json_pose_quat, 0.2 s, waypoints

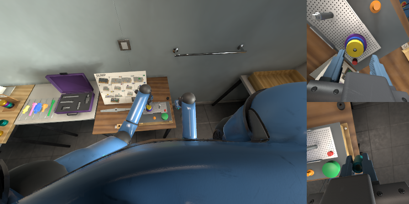R 388 -281 173, 24 -4 -97, -15 -99 0, 21. L 466 -49 139, 0 0 -100, -54 84 -1, 56. Base. Camera 92 -15 905, 45 -10 -88, -22 -98 0
{"right": {"position": [0.388, -0.281, 0.173], "rotation": [0.011, 0.990, -0.072, 0.124], "gripper": 0.021}, "left": {"position": [0.466, -0.049, 0.139], "rotation": [0.001, -0.279, 0.960, -0.003], "gripper": 0.056}, "base": [0.000, 0.000, 0.000]}

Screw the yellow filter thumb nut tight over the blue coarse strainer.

{"right": {"position": [0.410, -0.236, 0.183], "rotation": [0.008, 0.990, -0.059, 0.124], "gripper": 0.000}, "left": {"position": [0.478, -0.008, 0.139], "rotation": [-0.003, -0.335, 0.942, 0.000]}}
